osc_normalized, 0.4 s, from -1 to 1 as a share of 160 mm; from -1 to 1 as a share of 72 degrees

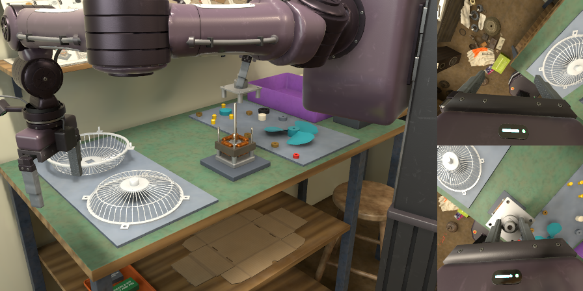R 429 -139 256, 22 13 -97, 49 -87 0, 37. L 444 461 196, 0 0 -100, 33 -95 0, 110. Base. Camera -218 866 589, 54 -74 -41, -81 -58 -1

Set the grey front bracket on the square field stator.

[0.012, 0.146, -0.076, -0.003, -0.002, 0.000, 0.50, 0.000, 0.003, -0.001, 0.000, 0.000, 0.000, -1.00, 0.000, 0.000, 0.000]
